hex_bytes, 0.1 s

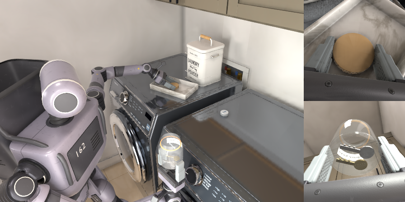R 22 578 550, 1 -100 -1, 60 2 -80, 78. L 87 724 1318, 81 58 -9, -11 0 -99, 67. Camera 768, -4 54 84, 100 7 0

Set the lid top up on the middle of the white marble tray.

800800800800800800463800800800800800800213
